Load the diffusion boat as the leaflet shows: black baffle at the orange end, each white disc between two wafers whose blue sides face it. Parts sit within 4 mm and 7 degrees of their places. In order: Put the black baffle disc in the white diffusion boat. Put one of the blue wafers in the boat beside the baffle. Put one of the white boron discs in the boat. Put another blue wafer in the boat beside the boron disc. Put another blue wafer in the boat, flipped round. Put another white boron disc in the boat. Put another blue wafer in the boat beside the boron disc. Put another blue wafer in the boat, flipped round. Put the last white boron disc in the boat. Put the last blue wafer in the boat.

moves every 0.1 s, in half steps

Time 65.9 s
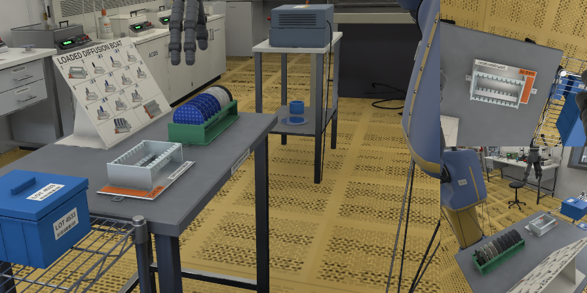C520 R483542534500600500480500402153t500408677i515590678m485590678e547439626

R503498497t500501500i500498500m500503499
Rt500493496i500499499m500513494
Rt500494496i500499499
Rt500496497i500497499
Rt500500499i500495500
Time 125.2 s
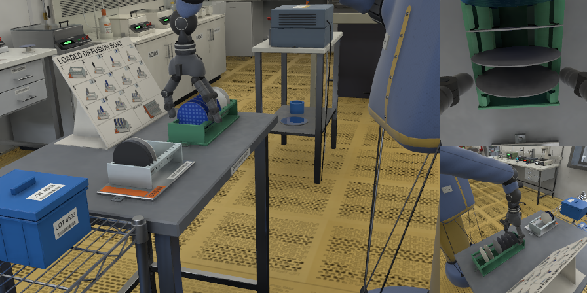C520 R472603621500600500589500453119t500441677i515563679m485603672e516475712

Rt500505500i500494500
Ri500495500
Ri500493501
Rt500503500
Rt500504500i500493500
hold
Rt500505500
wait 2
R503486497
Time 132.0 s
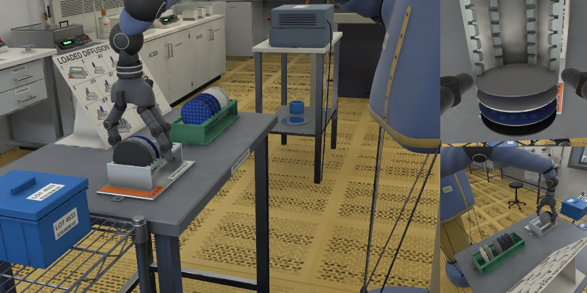C520 R445603546500600500588500453123t500440677i515567679m485603672e505484635

Rt500493500i500503500
Rt500494500i500501500
hold
Rt500498499i500500499
Rt500500499
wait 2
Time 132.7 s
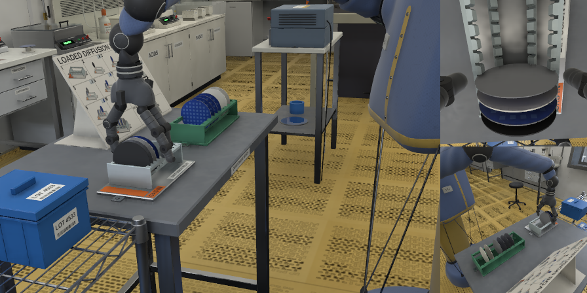C520 R445603546500600500588500453130t500433676i515568678m485603672e505484635

R504480501500498500500t500501500
R506460506500492500500
R513434524500472500500
R522420543500450500500e526428536
R531424563500430500500e534416554
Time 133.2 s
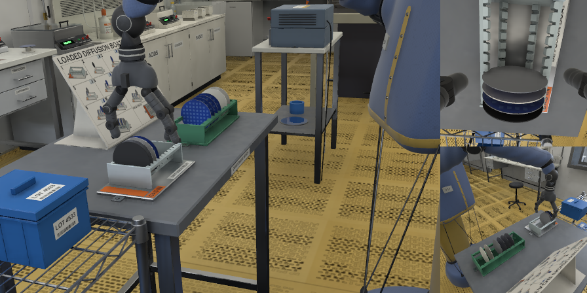C520 R447594550500600500594500466129t500434676i515568678m485603672e508474641

R539440573501416499500e536420561
R540460580501410499500e536430564
R539474581500408497500e536438564
R540486582500408497500
R540490582501408499500
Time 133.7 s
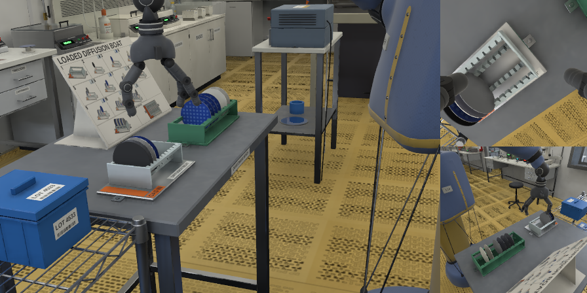C520 R456582569499600500591501542129t500434676i515568678m485603672e518454658

R540496582501408499500
R539498584501408499500
R538498585500408497500e540454551
R538498585500408497500e542454546
R538500585500408500500e541460544
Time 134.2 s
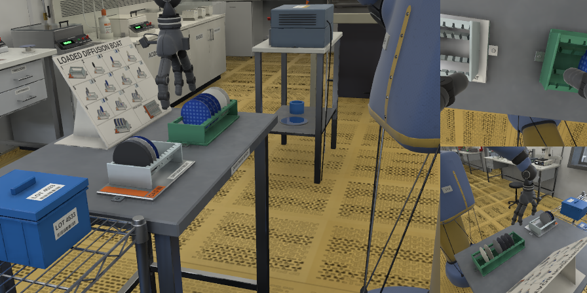C520 R466582595500600500520500598129t500434676i515569678m485603672e529441673

R538506585500406500500e539468543
R533512587501408499500e536472537
R532520585501408499500e531476532
R531528581501412499500e523482528
R530534578500414500500e511498538
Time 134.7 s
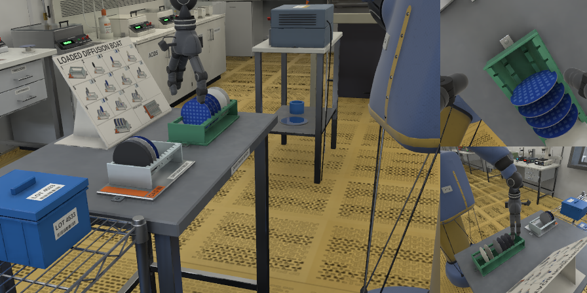C520 R474587618500600500441500581129t500434676i515569678m485603672e539433683

R526552569500426500500e487526554
R521568556500440500500e466550559
R512568534501462499500e455562551
R506550511e456560541
R503526497e471540525
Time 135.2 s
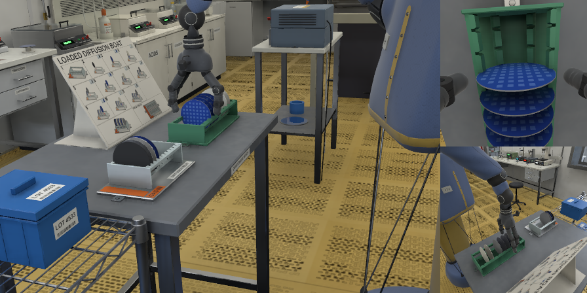C520 R477602630501600499411501546129t500434676i515569678m485603672e532443696

Re486520509
hold
hold
hold
hold
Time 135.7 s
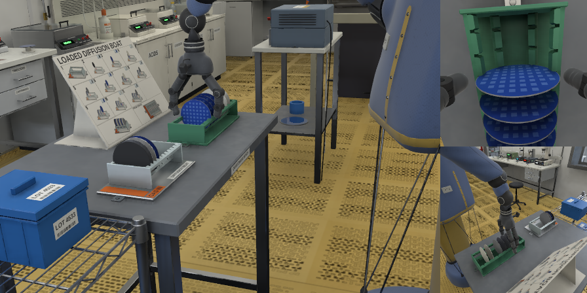C520 R478603630500600500412500547129t500434676i515569678m485603672e531445697

hold
hold
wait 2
R500498497
hold
hold
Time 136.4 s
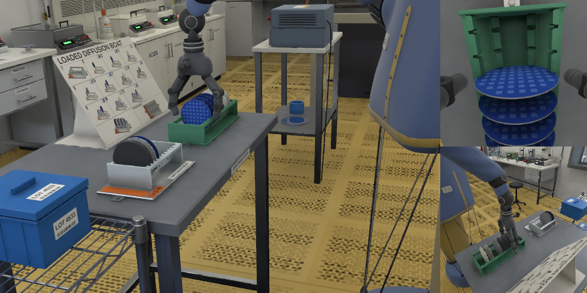C520 R477604630500600500412500547129t500434676i515569678m485603672e531445697

hold
Rt500507501i500493501
Rt500508501
Rt500507501i500493501
Rt500504500i500493500
Rt500503500i500494501
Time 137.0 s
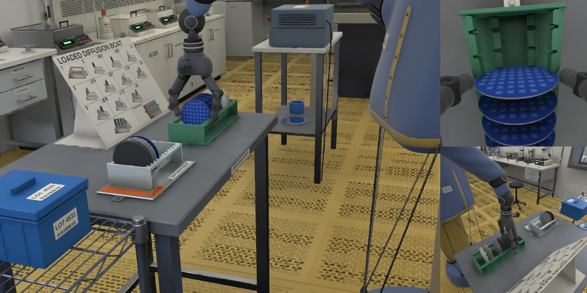C520 R477604630500600500412500547118t500442677i515561679m485603672e531445697

Ri500493501
Rt500503500i500493500
Ri500493500
Rt500504500
Ri500493500
hold
Rt500504500
hold
hold
R504496498
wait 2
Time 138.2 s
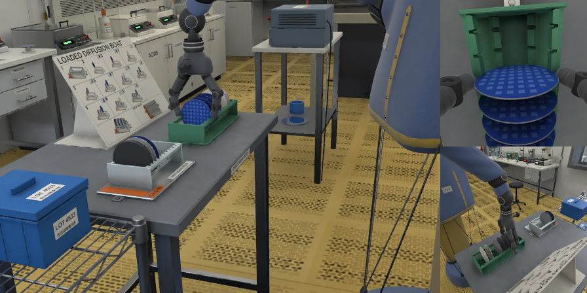C520 R478603630500600500412500547116t500443677i515560679m485603672e531445697

hold
R503486497e496512521
R503474497e497518535
R503478500e498514528
Re496508510
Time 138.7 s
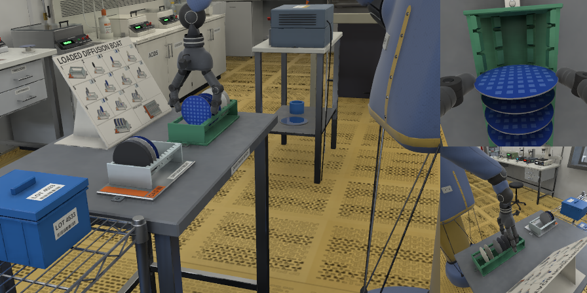C520 R478600630500600500412500547116t500443677i515559679m485603672e531447702

hold
hold
hold
R503478497e501510520
R503456497e504516540
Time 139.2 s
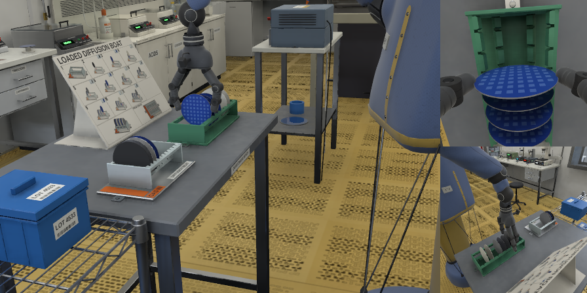C520 R478598630500600500412500547116t500443677i515559679m485603672e532447703

R501430493500504500500e504524554
R498416484500514500500e499530551
R490420458500542500500e488522513
R480438431501572499500
R475456413503588500500
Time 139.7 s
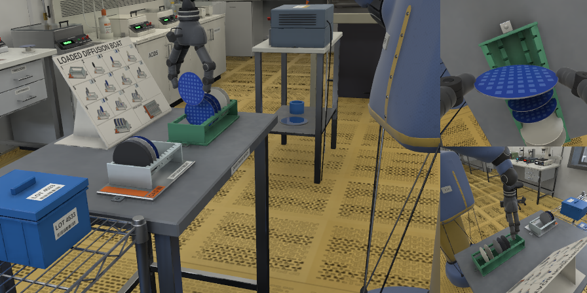C520 R475580620500600499435501576116t500443677i515559679m485603672e531451709

R472470410503594500500
R471482412500594500500
R471490414500594500500e456530436
R471496414500594500500e457530432
R469498410500594503500e460528426
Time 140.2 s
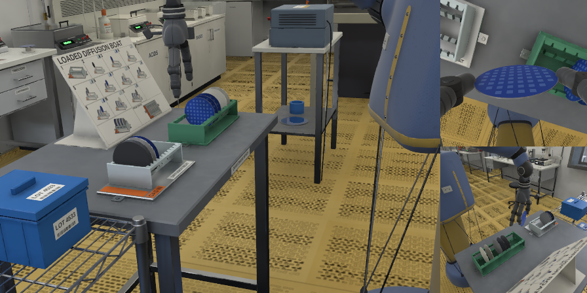C520 R467577598501600500515500599116t500443677i515559679m485603672e520457692

R469500413500592503500e464526425
R469502416500590503500e465532426
R468506417500592503500e463542429
R465510417499594501500e461550427
R465514417499594501500e463552423
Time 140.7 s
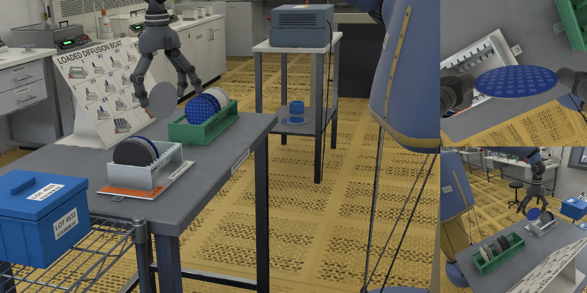C520 R458579576501600500584500554116t500443677i515559679m485603672e511465672

R465518417501594501500e472542416
R467522419501592501500e481534410
R468526420500590503500e482538414
R468542426500588503500e486540418
R467554430500584503500e484552418
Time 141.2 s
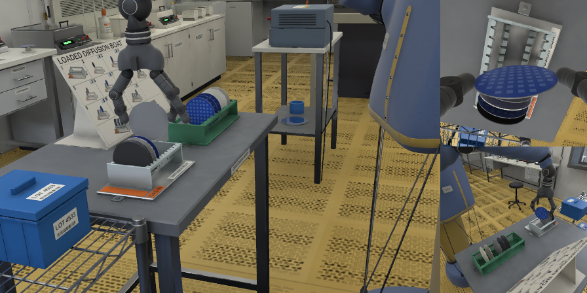C520 R450586557501600500598499482116t500443677i515559679m485603672e507475649

R477554448500562503500e481556441
R489546471500536503500e484548471
R497526489
R501508499499504501500
R503498500499500501500
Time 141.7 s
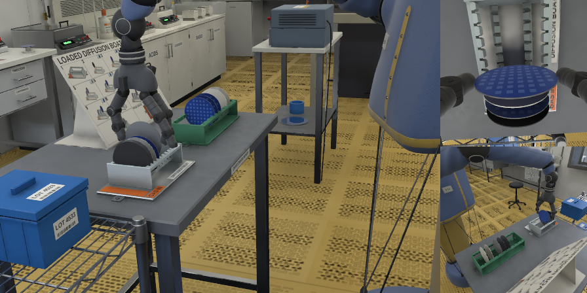C520 R447596550500600500588500452116t500443677i515559679m485603672e504483641

hold
hold
hold
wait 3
R503502500
R503508500
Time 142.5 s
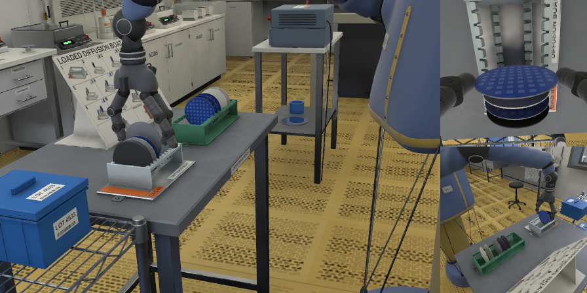C520 R447596550500600500588500452116t500443677i515559679m485603672e504484642

R501514499
R501516499
R501518499
R503520500
R503518500
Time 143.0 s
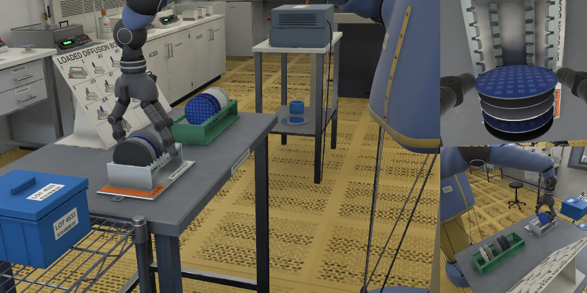C520 R447601550500600500588500452116t500443677i515559679m485603672e503487642

R503514500
R503508497
hold
hold
hold
Rt500497500i500507499
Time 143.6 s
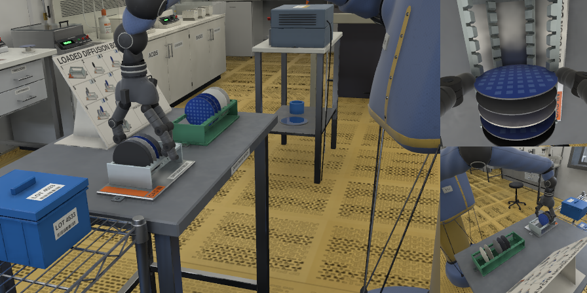C520 R447603550500600500588500452116t500443677i515559679m485603672e502488642

hold
Rt500497500i500507499
Ri500504500
Rt500496500
Rt500494500i500502501
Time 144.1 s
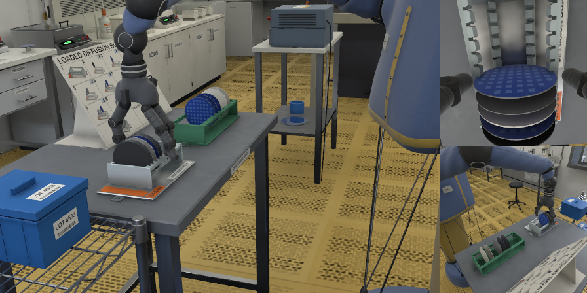C520 R447603550500600500588500452124t500439677i515567678m485603672e502488642

Rt500495499i500501500
Rt500496499
Rt500498499
hold
Rt500500499
Rt500501500
R503494500t500501500
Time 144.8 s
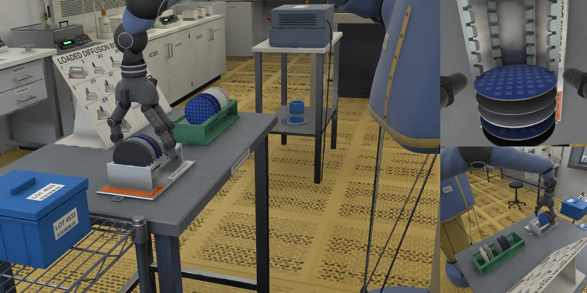C520 R447603550500600500588500452130t500434676i515568678m485603672e502488642

R504480504
R509464514
R519448538
R527440564e513452568
R532444585e525432579
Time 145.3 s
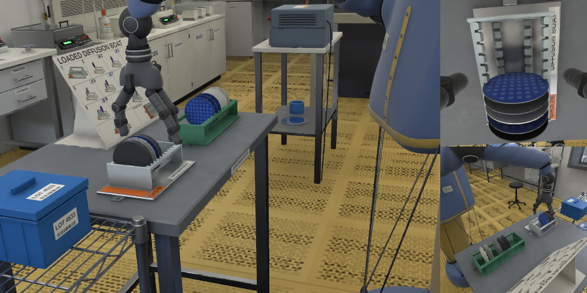C520 R449596556500600500588500452129t500434676i515568678m485603672e504481651

R536456592e528436584
R539468595
R539476598
R539484598
R539486598e521486597
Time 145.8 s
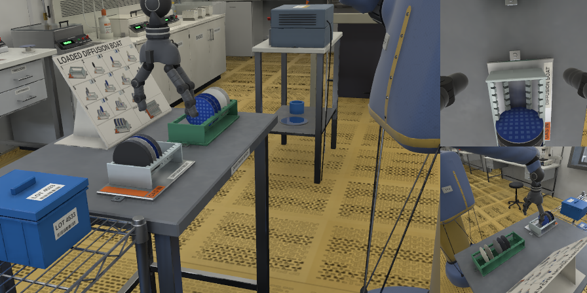C520 R459586583499600500588501453129t500434676i515568678m485603672e510469677

R541490597e524488594
R542494598e527492594
R541498599e529498594
R539498598e532500594
R541498597500498497500e534502592
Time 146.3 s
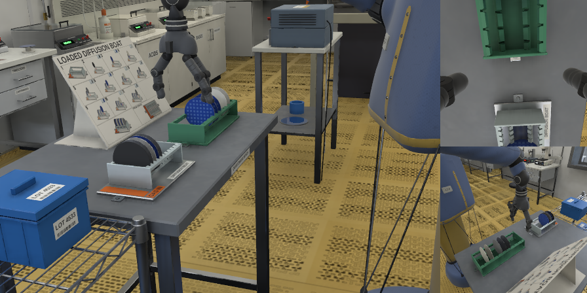C520 R468585610499600500588501453129t500434676i515568678m485603672e518466703

R541498597e538504591
R539498598e541506591
R541502599e543508588
R539506598
R539514595
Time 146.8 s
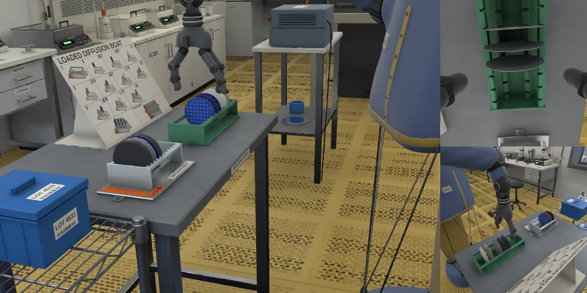C520 R478586636499600499588500453129t500434676i515568678m485603672e529467729

R539522595
R538532591e543528577
R535548577e533532564
R527560559e518542550
R515556534e500552535
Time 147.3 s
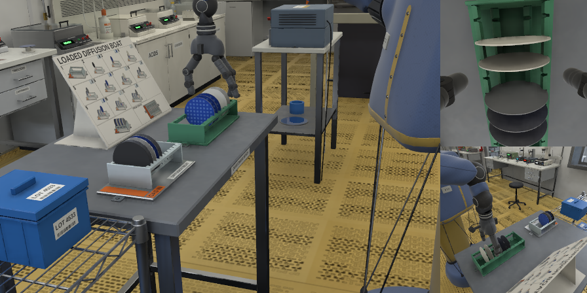C520 R486595657500600499588500453129t500434676i515568678m485603672e539475748

R506544511e489546517
R501522499
R503506497
hold
hold
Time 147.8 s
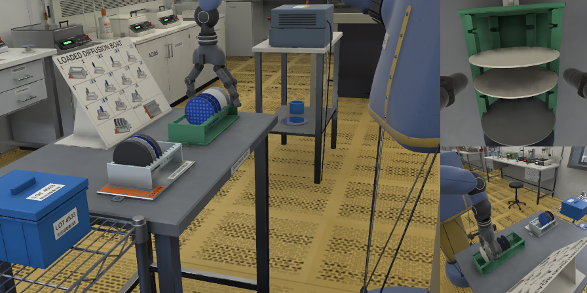C520 R487603660500600500588500453129t500434676i515568678m485603672e537481750

hold
hold
hold
hold
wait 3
Rt500505501i500493501
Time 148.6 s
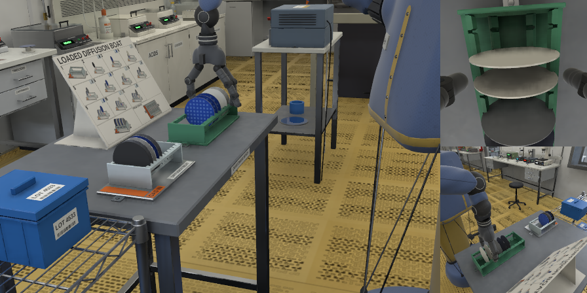C520 R487603660500600500588500453129t500434676i515568678m485603672e537481750

Rt500508501
Rt500508501i500493501
Ri500493500
Rt500503500
Rt500503500i500495500
Ri500493500
Rt500504500
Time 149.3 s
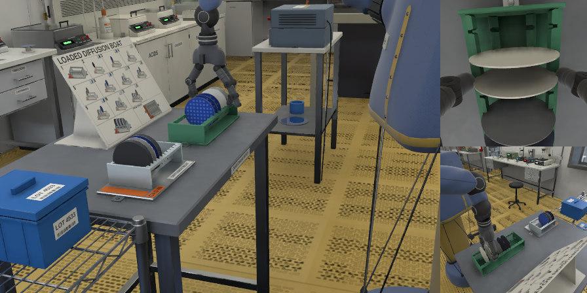C520 R487603660500600500588500453116t500443677i515559679m485603672e537481750

Rt500505500
Ri500493500
hold
Rt500505500
R503496497
R503484497
R503474497
R503478497
hold
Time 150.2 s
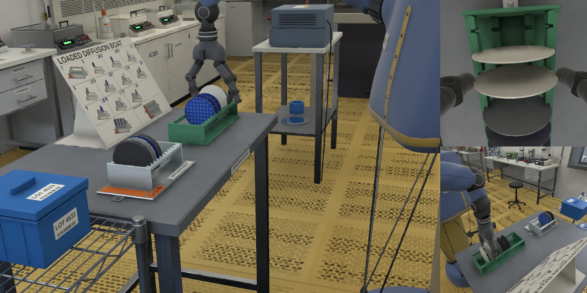C520 R487600660500600500588500453116t500443677i515559679m485603672e538479750

hold
hold
R501476499
R503450497
R501418493e521464498
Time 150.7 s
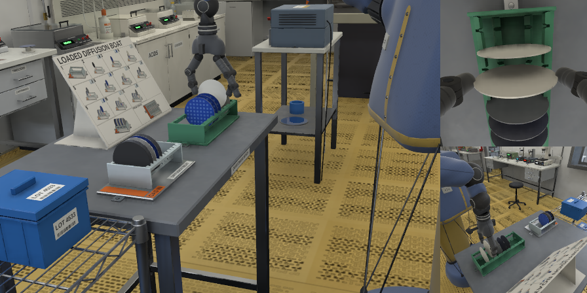C520 R487594660500600500588500453116t500443677i515559679m485603672e540477750

R498402482e519450485
R486402457e505442460
R477416431e491426428
R466438410e473432409
R463456399e461454408
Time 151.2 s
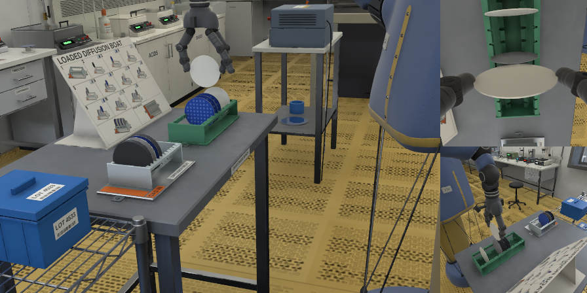C520 R481573644500600500588500453116t500443677i515559679m485603672e540460736

R462478395e449482411
R462490395e445494410
R460496394e445500410
R462496392e448502407
R463496391e452504405
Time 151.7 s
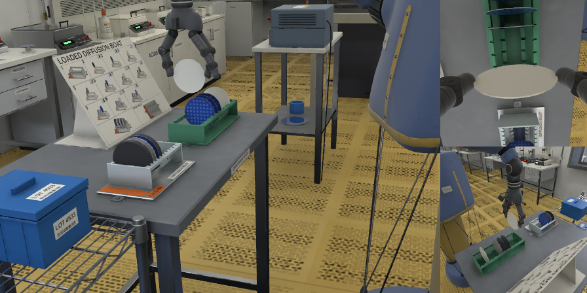C520 R471571617501600500588499453116t500443677i515559679m485603672e527456711

R463496391e456506404
R462498392500500503500
R460502394
R459504392
R462510392e467520398
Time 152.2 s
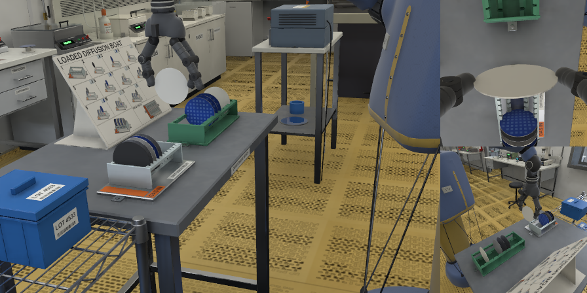C520 R461572588501600501588500453116t500443677i515559679m485603672e517458683

R463518393e470524395
R463526396e472532396
R463538399e470542398
R463548405e472548402
R468564415
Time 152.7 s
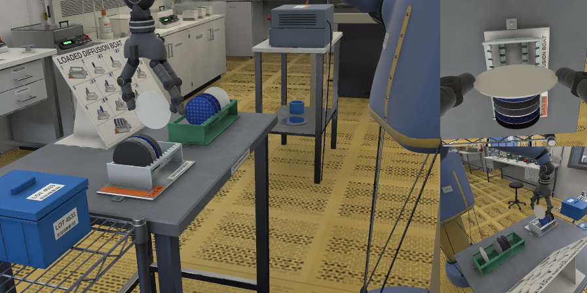C520 R452580564501600501588499453116t500443677i515559679m485603672e511466655

R474574429
R485570455
R494552478
R500526494
R503508500
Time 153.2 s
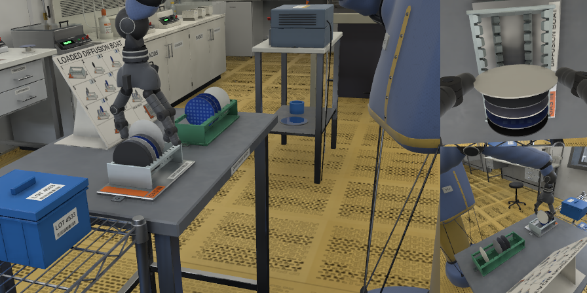C520 R448596554500600500588500453116t500443677i515559679m485603672e506478643

hold
hold
hold
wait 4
R501510499
R501522499
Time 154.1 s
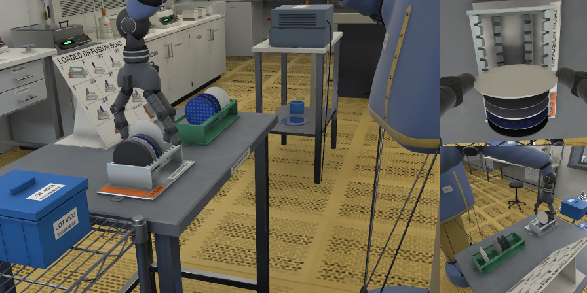C520 R448596554500600500588500453116t500443677i515559679m485603672e506478644

R501528499
R501524499
R504518498
R504514498
hold
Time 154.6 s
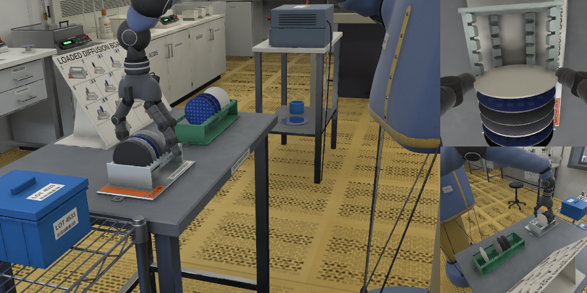C520 R448603554500600500588500453116t500443677i515559679m485603672e504482644

hold
R501498499
hold
Rt500497501i500506500
Rt500497500i500507499
Rt500496500i500507499
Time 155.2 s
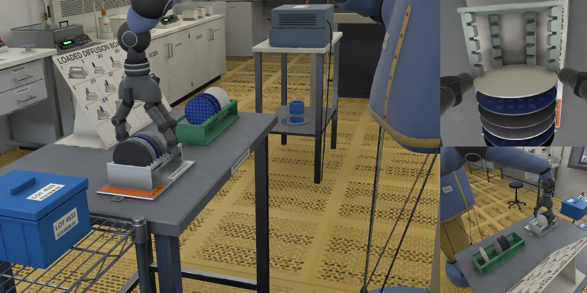C520 R448603554500600500588500453121t500440678i515564679m485603672e504482644

Ri500505500
Rt500495500i500503500
Rt500494500i500502500
Rt500495499
hold
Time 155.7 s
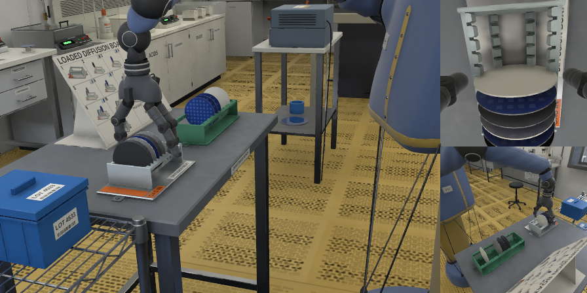C520 R448603554500600500588500453129t500434677i515568678m485603672e504482644

hold
hold
R504476501t500500499e506488497
R506454508e511472505
R515434534t500501500e515458534
R527430562t500501500
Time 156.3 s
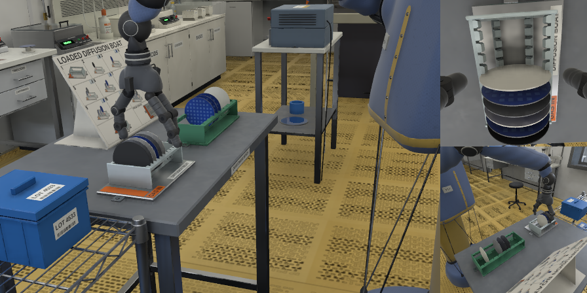C520 R449597555500600500588500453130t500433676i515568678m485603672e506476648

R535436585
R539450598
R541464602e520470604
R542472604e524472603
R545480603e525480601
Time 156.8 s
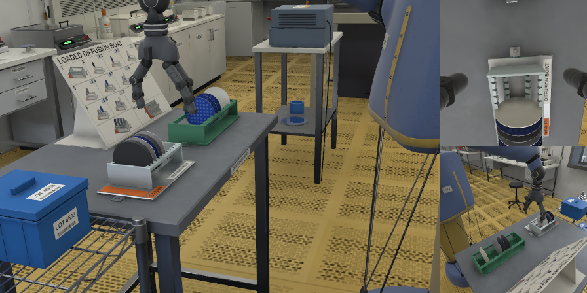C520 R458584582499600500588501453129t500434676i515568678m485603672e512465675

R544486605e527486603
R544492605e527494603
R543496606e530496602
R543504606e532502600
R544512605e534508598
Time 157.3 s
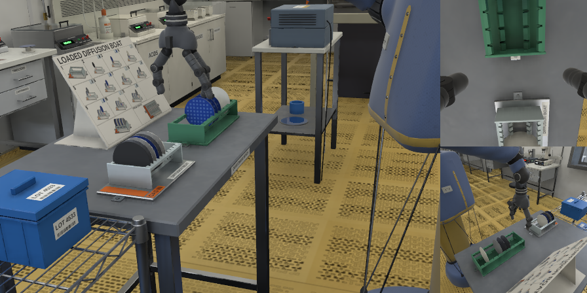C520 R469582610499600500588501453129t500434676i515568678m485603672e520462703

R542524601e529518594
R539540592e524526586
R532566574e510538565
R523580549e494548541
R512572525e485544522
